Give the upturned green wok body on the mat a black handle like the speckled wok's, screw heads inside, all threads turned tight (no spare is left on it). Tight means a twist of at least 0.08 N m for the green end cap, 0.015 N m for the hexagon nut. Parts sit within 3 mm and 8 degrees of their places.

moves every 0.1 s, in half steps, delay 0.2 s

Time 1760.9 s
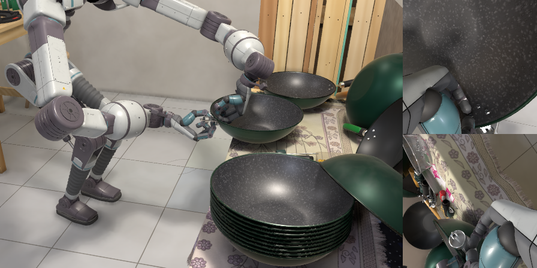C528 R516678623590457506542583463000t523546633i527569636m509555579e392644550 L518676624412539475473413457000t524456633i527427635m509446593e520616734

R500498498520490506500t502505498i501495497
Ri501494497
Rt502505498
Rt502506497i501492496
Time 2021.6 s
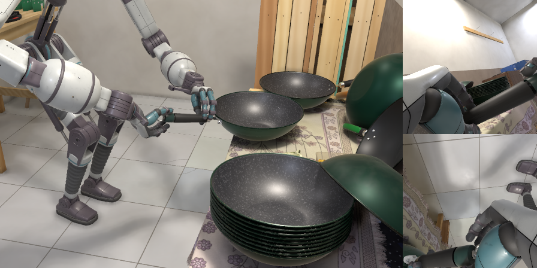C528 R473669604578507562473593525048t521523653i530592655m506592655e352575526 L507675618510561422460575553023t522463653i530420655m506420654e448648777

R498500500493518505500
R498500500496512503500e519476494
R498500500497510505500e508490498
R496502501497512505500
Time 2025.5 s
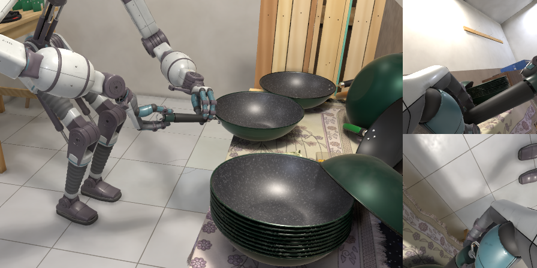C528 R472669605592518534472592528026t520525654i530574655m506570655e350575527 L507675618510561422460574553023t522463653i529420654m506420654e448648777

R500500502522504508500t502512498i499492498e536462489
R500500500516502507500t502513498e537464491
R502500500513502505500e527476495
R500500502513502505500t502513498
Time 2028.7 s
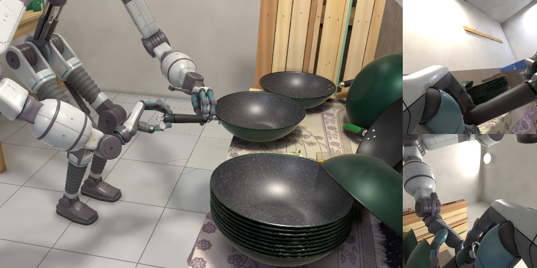C528 R472668605592518533497416554026t521526653i530574655m506570655e344608542 L507675618510562422460574554023t521464653i529422654m506421654e448648777

R499502504544508516500
R499502504544510516500
R499502504544510516500
R499500504544508516500e491518516
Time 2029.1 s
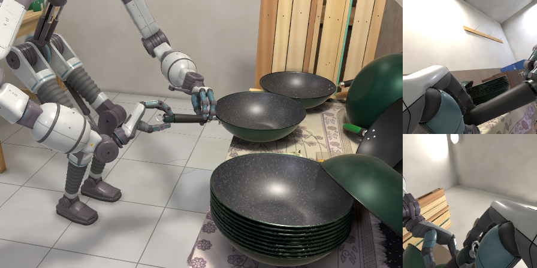C528 R472668605593518533510403524026t521526653i530575655m506570655e341613546 L507675618510562422460574554023t521465653i529422654m506421654e448648777

R499500504544508516500
R499502504544508516500 Lt504478494
R499502504544508516500
R499500504544508514500
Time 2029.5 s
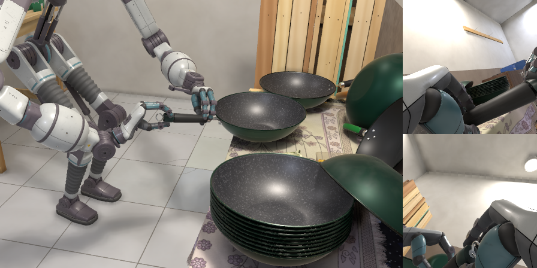C528 R472668605593518533522403491026t521526653i530575655m506570655e339616549 L507675618510562422460574554023t521465653i530422654m506421654e448648777

R499500504544508516500
R499500504544508516500e488508511
R499500504544508516500
R501500504544508516500
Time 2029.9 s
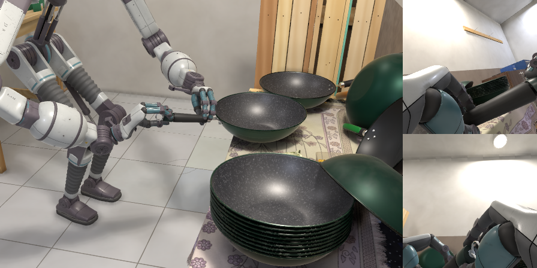C528 R472667605593518533532416456026t522526653i530575655m506570655e336618551 L507675618510562422460574554023t521464653i530422654m506421654e448648777

R499500504544508516500
R499500504537508513500
R501500504526506509500
R500500502518502507500
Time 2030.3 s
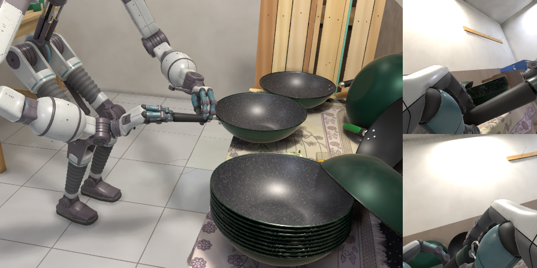C528 R472667605593518533536434434026t522526653i530575655m506570655e333620554 L507675618510561422460575554023t521464653i530422654m506420654e448648777

R500500502515502505500
R499500504515502505500 Lt505478493
R499498504515502505500
R501498504515502505500t501511498i500490497
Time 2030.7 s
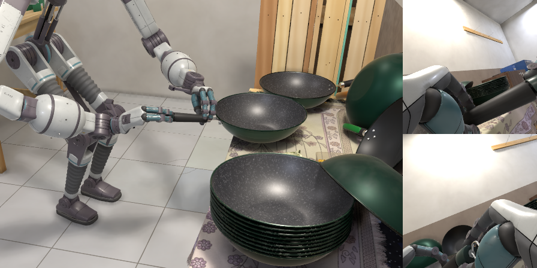C528 R472667605593518533537446425026t522526654i530575655m506570655e331620554 L507675618510561422460575554023t521464653i530422654m506420654e448648777

R500500502515502505500
R500500502515502505500
R500498502513502505500
R500498502513502505500
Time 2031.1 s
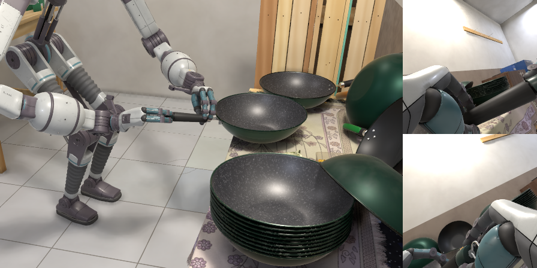C528 R472667605593518533537455419026t522526653i530575655m506570655e330620555 L507675618510561422460575554023t521464653i530421655m506420654e448648777

R500500502515502505500e501498496
R500500502520502506500
R500500502531506512500
R500500502540508515500
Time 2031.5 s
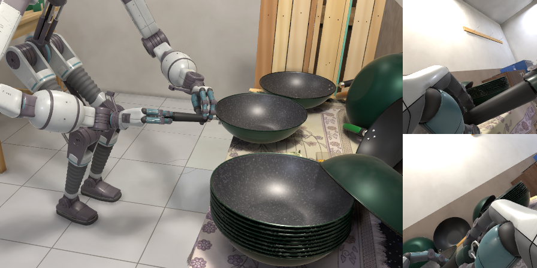C528 R472667605593518533537469413026t522526653i530575655m506570655e330620554 L507675618510561422460575553023t521464653i530421655m506420654e448648777

R500500502544508516500
R502500500544508516500
R502500500542508516500
R502500500542508516500e502486489
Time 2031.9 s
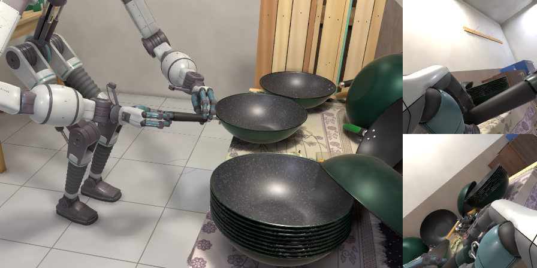C528 R472668605593518533534499406026t522526653i530574655m506569655e328619555 L507675618510561422460575553023t521464653i530421655m506420654e448648777

R500500500544508516500
R500500500535506513500t500512498
R502498500518502507500
R502496500
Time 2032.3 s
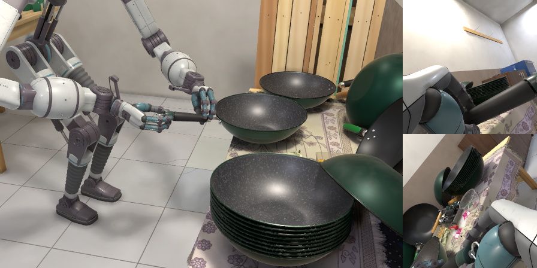C528 R472668605593518533527530408026t522526653i530574655m506569655e328617553 L507675618510561422460575553023t522463653i530421655m506420654e448648777

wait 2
Rt501507499i499495498m500498499
Rt500501500i500499500m500499500
Rt500499500i500501500m500501500
Li499514496m500507497
Rt500499500i500501500m500502500
Ri500501500 Lt505480495
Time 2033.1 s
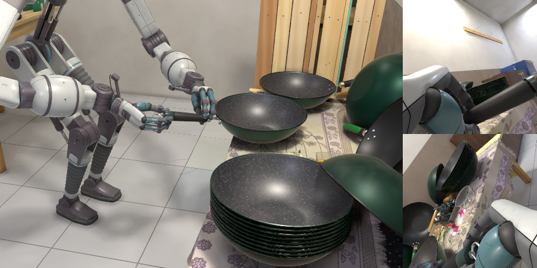C528 R473667605593518533527532409030t520524654i530576655m506571655e328616553 L507675618510561422460575553023t522463653i529420655m506419654e447648777

Rt500495500i500505500m500505500
Rt501495499i500512499m500513499
Rt501494499i500514499m501519499
Rt501498500i500510500m500516500
Rt500501500m500508500
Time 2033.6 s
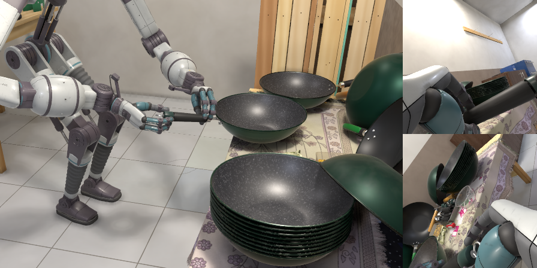C528 R473667605593518533527532409049t521518653i530588654m506586654e328616553 L507675618510561422461575554023t522463653i529420655m506419654e448648777

Rt500503500
Rt500504500
Rt500504500
hold
Rt500503500
Rt500503500
hold
